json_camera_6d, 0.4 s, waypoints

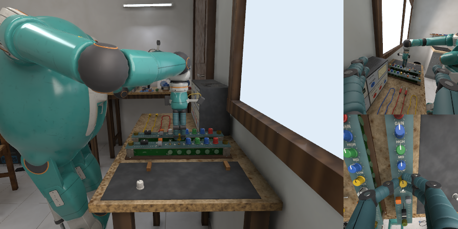R 26 67 701, 2 97 23, -1 23 -97, 4, tips 0 -10 144, 12 10 146, -12 12 146. L -48 -297 1062, 28 30 -91, -96 4 -28, 126, tips 0 75 145, 12 -74 147, -12 -74 147. Base. Camera 314, -2 -97 -25
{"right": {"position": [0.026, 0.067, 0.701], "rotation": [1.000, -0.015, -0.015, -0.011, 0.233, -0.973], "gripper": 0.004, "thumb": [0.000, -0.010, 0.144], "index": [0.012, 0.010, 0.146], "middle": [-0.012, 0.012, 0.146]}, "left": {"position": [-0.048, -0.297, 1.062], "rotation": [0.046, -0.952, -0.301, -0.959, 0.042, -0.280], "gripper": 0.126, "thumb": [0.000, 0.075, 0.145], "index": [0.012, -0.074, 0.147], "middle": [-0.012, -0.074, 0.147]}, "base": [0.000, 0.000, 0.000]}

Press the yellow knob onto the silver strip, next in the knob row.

{"right": {"position": [0.026, 0.077, 0.703], "rotation": [1.000, -0.015, -0.014, -0.010, 0.233, -0.973], "gripper": 0.000, "thumb": [0.000, 0.007, 0.135], "index": [0.012, -0.004, 0.139], "middle": [-0.012, -0.003, 0.139]}, "left": {"position": [-0.048, -0.297, 1.062], "rotation": [0.046, -0.952, -0.301, -0.959, 0.042, -0.280], "gripper": 0.126, "thumb": [0.000, 0.075, 0.145], "index": [0.012, -0.074, 0.147], "middle": [-0.012, -0.074, 0.147]}, "base": [0.000, 0.000, 0.000]}
